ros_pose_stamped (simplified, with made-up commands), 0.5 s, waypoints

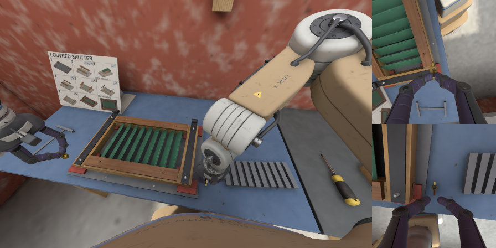R 221 -95 63, 0 0 -100, -16 -99 0, 13, tips 0 -15 146, 0 15 147. L 312 358 187, 4 -3 -100, -89 46 -5, 0, tips 0 7 145, 0 -7 146. Base. Camera 97 -6 528, 65 -7 -76, -10 -99 0
right_pose: {position: {x: 0.2211, y: -0.0951, z: 0.0630}, orientation: {x: 0.997, y: -0.081, z: 0.000, w: 0.001}}
right_gripper: {position: 0.0133}
right_thumb: {thumb_x: 0.0000, thumb_y: -0.0151, thumb_z: 0.1463}
right_index: {index_x: 0.0000, index_y: 0.0148, index_z: 0.1469}
left_pose: {position: {x: 0.3115, y: 0.3583, z: 0.1868}, orientation: {x: -0.520, y: 0.854, z: -0.022, w: 0.009}}
left_gripper: {position: 0.0000}
left_thumb: {thumb_x: 0.0000, thumb_y: 0.0067, thumb_z: 0.1452}
left_index: {index_x: 0.0000, index_y: -0.0072, index_z: 0.1460}
base: {forward: 0.0000, left: 0.0000, turn_left: 0.000}

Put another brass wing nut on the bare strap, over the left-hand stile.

right_pose: {position: {x: 0.2209, y: -0.0968, z: 0.0225}, orientation: {x: 0.998, y: -0.065, z: -0.001, w: 0.002}}
right_gripper: {position: 0.0012}
right_thumb: {thumb_x: 0.0000, thumb_y: -0.0091, thumb_z: 0.1463}
right_index: {index_x: 0.0000, index_y: 0.0088, index_z: 0.1469}
left_pose: {position: {x: 0.3116, y: 0.3582, z: 0.1868}, orientation: {x: -0.520, y: 0.854, z: -0.022, w: 0.009}}
left_thumb: {thumb_x: 0.0000, thumb_y: -0.0145, thumb_z: 0.1331}
left_index: {index_x: 0.0000, index_y: 0.0267, index_z: 0.1230}
base: {forward: -0.0001, left: -0.0002, turn_left: 0.000}
